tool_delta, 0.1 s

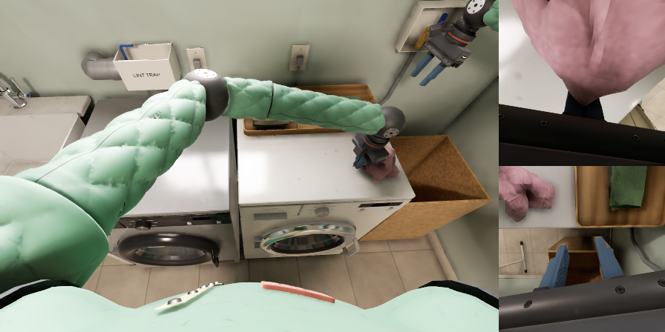R 557 489 669, -26 96 -5, -25 -2 97, 38. L 378 690 462, 0 100 0, 31 0 -95, 2. Base. Head 0 56. Camera 722, -1 83 55, 100 1 0

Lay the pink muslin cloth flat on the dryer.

R500500500 L499500471500500500499 B500500500
